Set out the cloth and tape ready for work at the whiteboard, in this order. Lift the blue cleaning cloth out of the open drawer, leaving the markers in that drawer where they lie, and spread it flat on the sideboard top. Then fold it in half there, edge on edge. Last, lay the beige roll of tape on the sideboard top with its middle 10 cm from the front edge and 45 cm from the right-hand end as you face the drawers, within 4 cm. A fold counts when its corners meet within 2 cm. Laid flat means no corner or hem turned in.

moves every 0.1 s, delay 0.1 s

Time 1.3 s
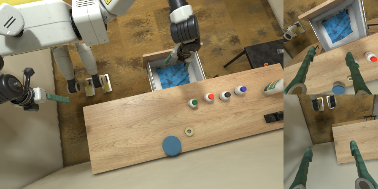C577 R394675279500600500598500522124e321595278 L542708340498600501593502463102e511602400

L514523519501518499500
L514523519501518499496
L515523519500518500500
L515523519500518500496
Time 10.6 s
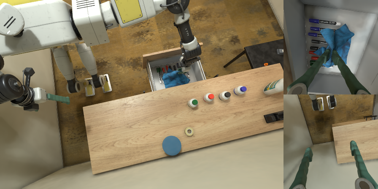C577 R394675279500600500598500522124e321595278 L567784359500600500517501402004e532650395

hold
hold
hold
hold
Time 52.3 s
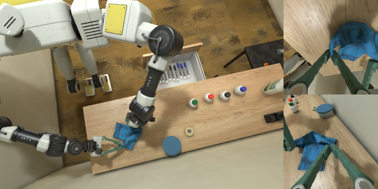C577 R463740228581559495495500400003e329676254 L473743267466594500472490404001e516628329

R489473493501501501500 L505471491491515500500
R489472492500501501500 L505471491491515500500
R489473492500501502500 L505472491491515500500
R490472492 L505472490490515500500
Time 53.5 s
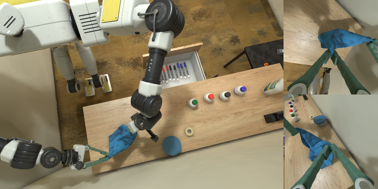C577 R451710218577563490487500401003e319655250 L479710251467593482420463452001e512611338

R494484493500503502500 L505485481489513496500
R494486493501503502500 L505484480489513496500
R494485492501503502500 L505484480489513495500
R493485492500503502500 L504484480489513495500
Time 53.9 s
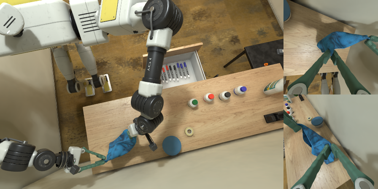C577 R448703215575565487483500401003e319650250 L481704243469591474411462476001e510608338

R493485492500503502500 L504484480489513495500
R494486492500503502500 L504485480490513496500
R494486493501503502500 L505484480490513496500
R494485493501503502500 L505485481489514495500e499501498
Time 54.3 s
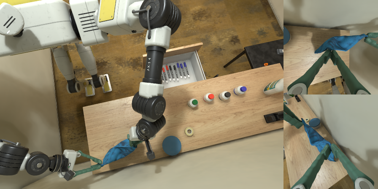C577 R445697212572567484478500402003e319644251 L483697234469589466406467500000e508606337

R493485492500503502500e499485503 L504484481489514495500e503505499
R493485492500503502500 L504484481489513496500e504507497
R494485492500503501500 L504484480489513496500e501504496
R494486493500503502500 L504485480489513495500e499502495
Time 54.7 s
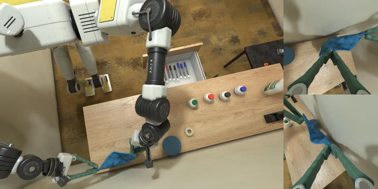C577 R442690209570569482474500403003e319639252 L484690226467585459406475524000e508607335

R493486492500503502500 L503484481490513496500
R493485492500503502500 L503485483490512496500
R495488494501503501500 L503490488493508497500
hold
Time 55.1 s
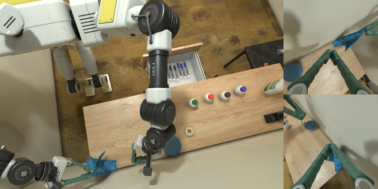C577 R439684205567571479470500405003e319634254 L486683218464581453412487545000e507608333

L500499499499501500500
L500500499
R499500500
hold
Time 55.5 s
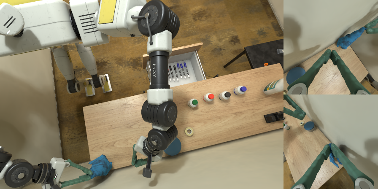C577 R439683205567571478468501405003e320633254 L486682216463580452413489548000e507608332

R500500500
hold
hold
hold
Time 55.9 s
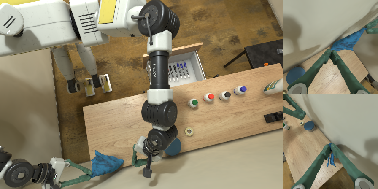C577 R438683205567571478469500405003e320633254 L486682216463580452413489548000e507608332

hold
hold
hold
hold
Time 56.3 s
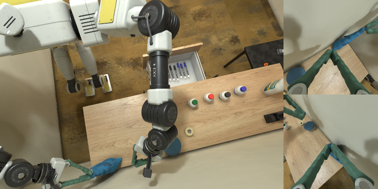C577 R438683205567571478469500405003e320633254 L486682216463580452413489548000e507608332

hold
hold
hold
hold
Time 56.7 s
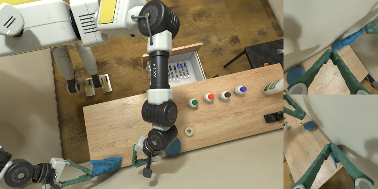C577 R438683205567571478469500405003e320633254 L486682216463580452413489548000e507608332

hold
hold
hold
hold
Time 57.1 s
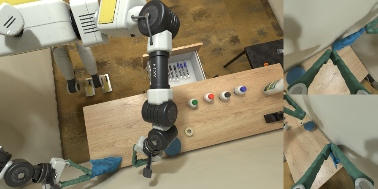C577 R438683205567571478469500405003e320633254 L486682216463580452413489548000e507608332

hold
hold
hold
hold
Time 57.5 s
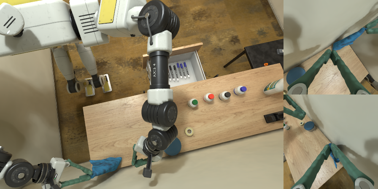C577 R438683205567571478469500405003e320633254 L486682216463580452413489548000e507608332

hold
hold
hold
hold
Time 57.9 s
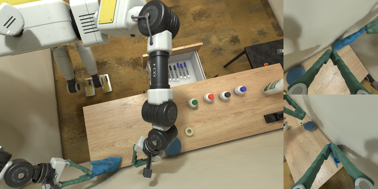C577 R438683205567571478469500405003e320633254 L486682216463580452413489548000e507608332

hold
hold
hold
hold
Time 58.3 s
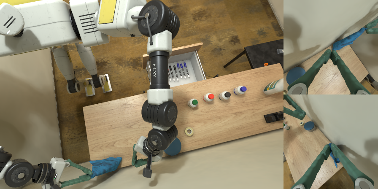C577 R438683205567571478469500405003e320633254 L486682216463580452413489548000e507608332

hold
hold
R505507508500499499500 L502502503
R511516517499498497500 L503504506500500500507
R516523524499498496500 L504506508
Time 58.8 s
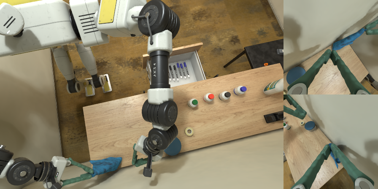C577 R440685207567571479470501405003e319634254 L487683217463580452413489548000e507608333

R518526527499498496500 L505508509500500500509
R519527529498498495500 L507509511
R517527530498497495500 L507510513500500500505
R514528530499497496500 L508510514
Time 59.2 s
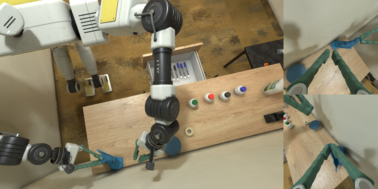C577 R448696219573566479472500404003e318643251 L489686221463580452413489548011e510609336

R512529529499498496500 L508511515500500500505
R511531529499498496500 L509512515
R509532529499497496500 L508512515501500500504
R508531530500497497500 L508512516
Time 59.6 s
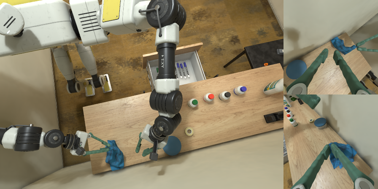C577 R453709231577561481476500403003e318653249 L493691227463579452413489548021e514611342

R507531530500497497500 L508511515500500500505
R508531530499497496500 L507512516
R508532530499498496500e504526502 L506512516500501500504
R507531530e506522503 L505512515
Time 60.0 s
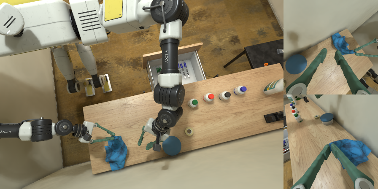C577 R456722244580557483480500402003e319665249 L496696234463580452413489548030e517613347

R506531530500499499500e508521504 L504512515500500500505
R505532530 L502512515
R504531530 L501511515
R504531531 L500511515501500499500
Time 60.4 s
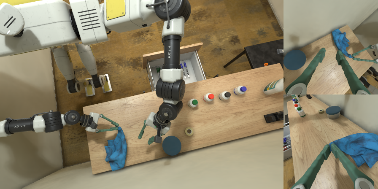C577 R459736257581556484480500402003e322674251 L497701241463579451413489548036e520615353

R504529530 L499512515501499499500
R503525526 L498512515502499498500
R502518521500500500537 L497512515502499498500
R501509512 L495511515501498498500
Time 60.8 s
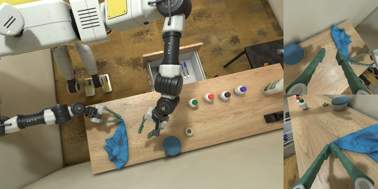C577 R460747269581556484481500402003e326684254 L497706247466581452412490547036e522617357

R500502504 L494512515501498498500
L493512515502499497500
R499498499 L493512514502499497500
R494491500 L491511514502498498500
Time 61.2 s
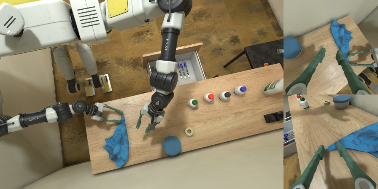C577 R460749271581556484480500402040e327686255 L494711254470583453411493545036e523617361

R488482500 L490511515502498498500
R481477493500500502500 L489511515501499497500
R476477485501499504500e482472489 L489512515501499497500
R473481474501499507500 L489512515502498498500
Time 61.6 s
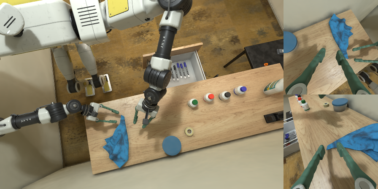C577 R454741269580557484481500402040e323681253 L490716260474585454410495543036e523617363

R472486466502499509500 L489511514502498498500
R471488462502499510500 L490511513501499498500
R471488461502499510500 L490511513501499498500
R471488462502499510500 L491510513502499498500
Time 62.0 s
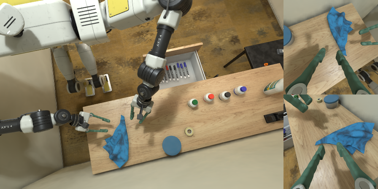C577 R442735255573567486482500402040e314668249 L486721266478586455408497540036e524617364

R471488462502499510500 L492508511502499498500
R472488464502499510500 L493507509501499498500
R474489466502499509500 L494507509
R480491473501499507500 L495506507501499499500
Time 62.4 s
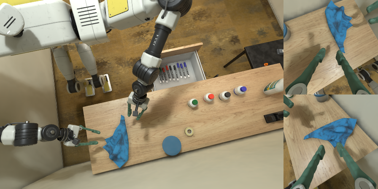C577 R429730239563577490484500401040e307658247 L482725270481588456408500539036e523617364

R485493480500500505500 L496504505
R492496490500500503500 L498502503
R497499497
hold
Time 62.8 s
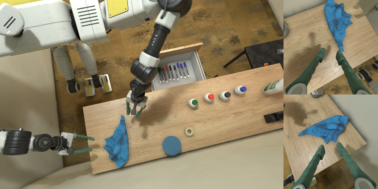C577 R424727232558581491484500401040e306653247 L481726272482588457407500538036e523617363

hold
hold
R506507497e508499501 L494505499499496500500
R513514494500499501500e517504502 L488511498498491500500e498502484
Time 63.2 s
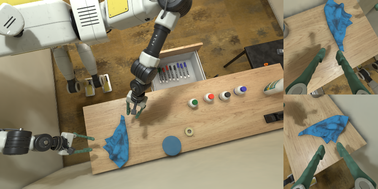C577 R424727232558581491484500401040e306652248 L481726272482588456407500537036e523617363

R520521491500497501500e524511503 L483517497498486500500e495501473
R523525489500497501500 L479520497498484500500
R523524488500497501500 L477521496497483500500
R521524490 L476521497497482501500e481503447
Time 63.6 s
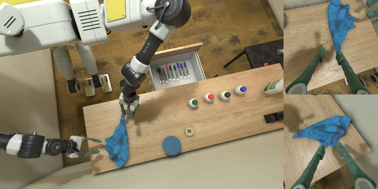C577 R433737228557582493488500401040e315656249 L473734271492587451401501517036e521616352

R515520493500498500500 L479520498497483501500e481509448
R510516496 L482519498498486501500e481513452
R505514497 L487517499498491500500e490518466
R502514499 L492515499499495500500e500523481
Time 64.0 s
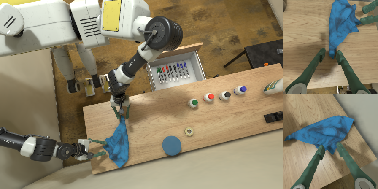C577 R439745225557582495491501400040e325661251 L464743270503585448400500494036e512619329

R501513500 L497515500e508527492
R501513501 L500517500e511529497
R500514500 L500518500e512527501
R500513499 L500516500e508522500
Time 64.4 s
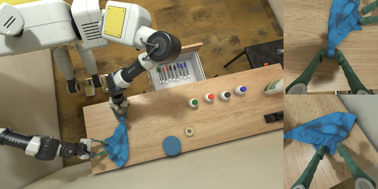C577 R439751225557582495491500400040e326665252 L463750270505585448400500491036e514630324

R500508499 L500510500
R500504500500500500497 L500504500
R499504500499500501497
L500501500
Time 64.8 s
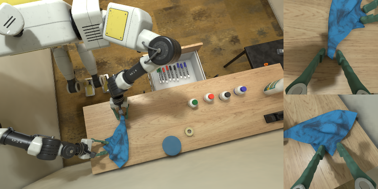C577 R440753225557582495491501400038e327667252 L463753270505585447400500491036e516636323

hold
R499504499500500500490 L500500500500500500464
R499504499500500500490
R500503500500500500490
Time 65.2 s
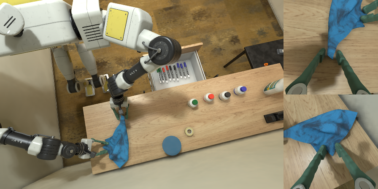C577 R439753225557582495491500400027e327667252 L463753270505585447400500491036e516636323

R500502501500500501490
R500502501500500501490
R500502500500500500492
R500501500500500500494
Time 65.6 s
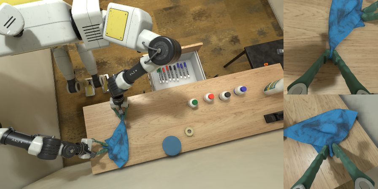C577 R439754225557582495490500400009e327667252 L463753270505585447400500491004e516636323

hold
hold
hold
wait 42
R500488498500501499500 L503489495500503500500
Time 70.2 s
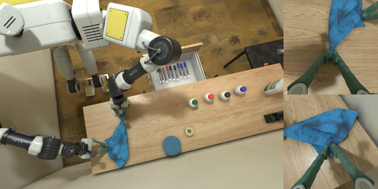C577 R439754225557582495490500400004e327667252 L463753270505585447400500491004e516636323

R500475496500502499500 L506477489499506500500
R499464495500502499500 L509466485499508501500
R499460497500502498500 L510460483499510501500
R499458495500503498500 L511457480499511501500
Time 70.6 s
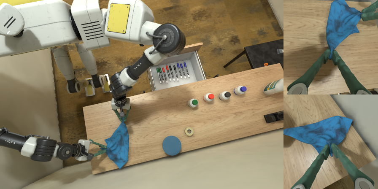C577 R439742223558581493488500401004e325662251 L466742265499584446400500501004e520632332

R499458494500503498500 L511458479499511500500
R500458493500503499500 L512459479499511500500
R499459493500503499500 L511459478499511500500
R499460491500503498500 L511460476498511500500e502495514
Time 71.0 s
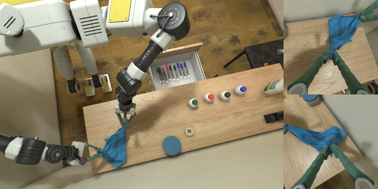C577 R439724221560580490483500401004e322653250 L471724256490583446402499517004e524626347

R498463490500503498500 L511462473498511500500
R499466489500504498500 L511465471499510501500
R499468489499505499500 L511466469498510501500
R499469489499505499500 L511467468498510501500
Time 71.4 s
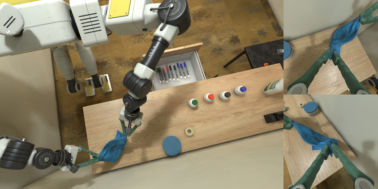C577 R438709217561578486478500402004e320645251 L475708245481582447405499532004e523623350

R499469488500504498500 L511467466498510501500
R498470487500505498500 L511468465498510501500
R498470486499505498500 L511469465498510501500
R499469486499505498500 L511470466498509502500
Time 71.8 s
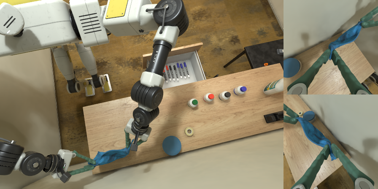C577 R437695211562576481471500404004e320638252 L480694230471581448412498547003e519618345

R499471486500505498500 L511471467498509502500
R499473488499504498500 L509476472498507501500
R498478490499503499500 L506483480498505500500
R499486494 L503490489498503500500
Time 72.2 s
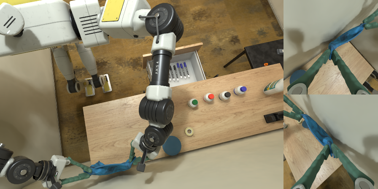C577 R437683206563574477465500406004e321632254 L484683217464579451418497557003e512614335

R500495498500501500500
R501500500
hold
hold
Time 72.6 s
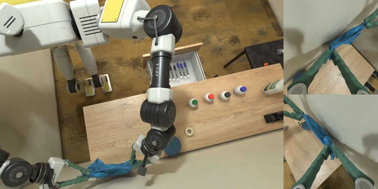C577 R437681205562574476464500407004e321630255 L485681215463578450419498558003e511614333

hold
hold
R500500500
L500500500501501500500
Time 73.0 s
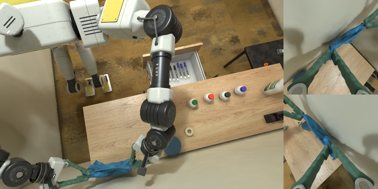C577 R437681205562574476464500407004e321630255 L485681215463578450419498558003e511614333

hold
hold
hold
hold
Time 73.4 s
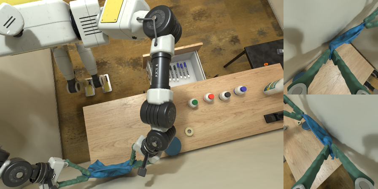C577 R437681205562574476464500407004e321630255 L485681215462579451419498559003e511614332

hold
hold
hold
hold
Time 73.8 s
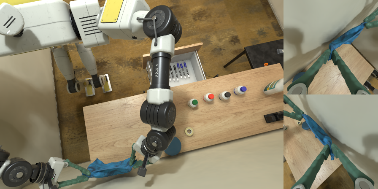C577 R437681205562574476464500407004e321630255 L485681215462579451419498559003e511614332

hold
hold
hold
hold
